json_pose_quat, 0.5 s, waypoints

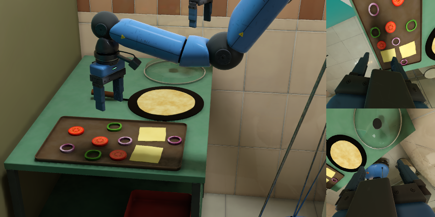R 640 -215 252, 0 0 -100, 0 -100 0, 94. L 537 424 189, 0 0 -100, 0 -100 0, 65. Base. Camera -297 1299 786, 53 -72 -46, -81 -59 0
{"right": {"position": [0.640, -0.215, 0.252], "rotation": [0.000, 1.000, 0.000, 0.000], "gripper": 0.094}, "left": {"position": [0.537, 0.424, 0.189], "rotation": [0.001, -1.000, 0.000, -0.002], "gripper": 0.065}, "base": [0.000, 0.000, 0.000]}

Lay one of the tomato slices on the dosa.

{"right": {"position": [0.640, -0.216, 0.252]}, "base": [0.061, -0.028, 0.002]}
